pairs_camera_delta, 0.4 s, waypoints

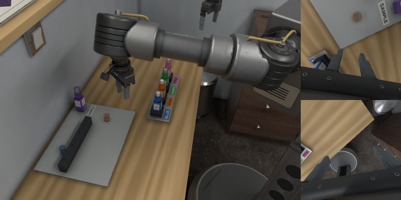R 292 -387 1322, -3 73 68, 68 -49 55, 110. L -110 -29 1059, -2 73 68, -60 -55 57, 41. Base. Camera 815, 3 -73 -68

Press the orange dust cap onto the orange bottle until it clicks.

R: position x=+0 y=+0 z=+0 | L: position x=-68 y=+70 z=-10 rotation rx=-0.1 ry=-0.3 rz=+0.2 | base forward=+0 left=+0 turn_left=+0.0
